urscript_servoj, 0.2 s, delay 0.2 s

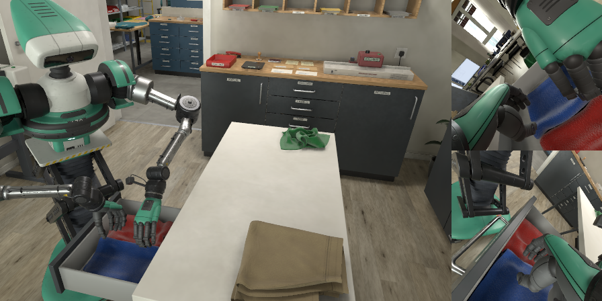R joints 68 40 -80 103 86 -68 -71, 416 -54 742, 21 -8 -97, -55 81 -18, 36, tips 15 21 124, 21 72 125, 4 72 125, -12 73 121, -27 75 109. L joints 79 41 -98 98 52 -26 17, 530 23 739, 17 -8 -98, -54 82 -16, 36, tips 15 -21 124, 21 -72 125, 4 -72 125, -12 -73 122, -28 -75 109. Torso joints 206. Base. Camera 1314 -346 1520, -65 60 -47, 67 74 2
servoj([1.1823, 0.7062, -1.3921, 1.7963, 1.5033, -1.1828, -1.2435]) # right
rq_move(160) # right
set_thumb([0.015, 0.021, 0.124]) # right
set_index([0.021, 0.072, 0.125]) # right
set_middle([0.004, 0.072, 0.125]) # right
set_ring([-0.012, 0.073, 0.121]) # right
set_little([-0.027, 0.075, 0.109]) # right
servoj([1.3800, 0.7116, -1.7175, 1.7083, 0.9063, -0.4584, 0.2954]) # left
rq_move(159) # left
set_thumb([0.015, -0.021, 0.124]) # left
set_index([0.021, -0.072, 0.125]) # left
set_middle([0.004, -0.072, 0.125]) # left
set_ring([-0.012, -0.073, 0.122]) # left
set_little([-0.028, -0.075, 0.109]) # left
set_torso([0.206])
set_base([0.000, 0.000, 0.0000])

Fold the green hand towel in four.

servoj([1.1993, 0.7543, -1.3083, 1.8260, 1.6290, -1.2183, -1.2270]) # right
set_ring([-0.013, 0.073, 0.121]) # right
servoj([1.4874, 0.7296, -1.6999, 1.7865, 1.0285, -0.6254, 0.2844]) # left
set_index([0.021, -0.073, 0.125]) # left
set_base([0.000, 0.000, -0.0005])
